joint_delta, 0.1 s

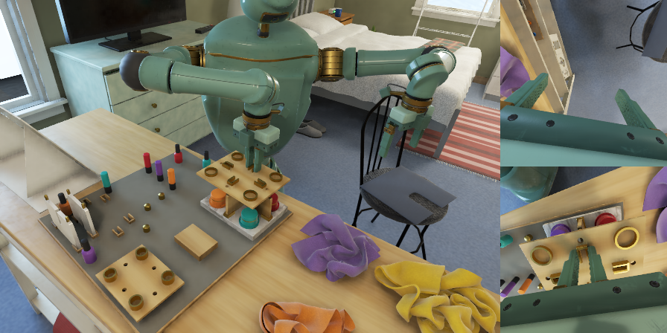R joints 120 22 -96 99 -110 107 -92, 501 -58 142, 0 0 -100, 72 69 0, 17. L joints 133 66 -104 110 145 -120 106, 477 344 174, 0 0 -100, -38 92 0, 110. Torso joints 200. Camera 1190 -161 634, -81 11 -58, 10 99 5

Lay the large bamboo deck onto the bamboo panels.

R494494502507498495515483 L500501500501500500500500
